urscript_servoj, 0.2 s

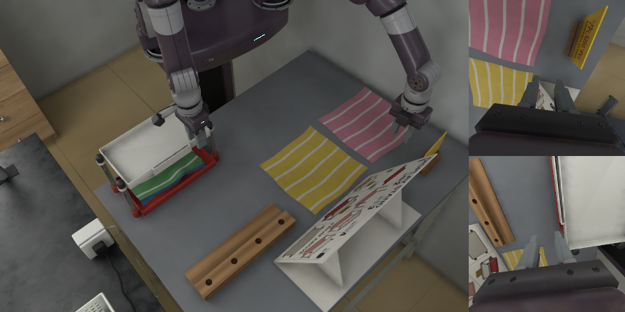R joints 14 -2 55 113 0 14 -111, 299 -244 240, 0 0 -100, -99 -12 0, 32. L joints 9 70 1 64 0 44 -87, 581 273 163, 0 -1 -100, 98 21 0, 32. Torso joints 845. Base. Camera 1005 -496 1122, -54 27 -80, 54 84 -8
servoj([0.2360, -0.0409, 0.9542, 1.9731, 0.0085, 0.2497, -1.9306]) # right
rq_move(169) # right
servoj([0.1592, 1.2304, 0.0206, 1.1217, 0.0068, 0.7654, -1.5204]) # left
rq_move(167) # left
set_torso([0.845])
set_base([0.000, 0.000, 0.0000])

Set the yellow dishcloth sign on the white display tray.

servoj([0.2388, -0.0428, 0.9548, 1.9752, 0.0111, 0.2485, -1.9358]) # right
servoj([0.1590, 1.2270, 0.0213, 1.1251, 0.0085, 0.7656, -1.5215]) # left
set_base([0.026, 0.042, 0.0001])
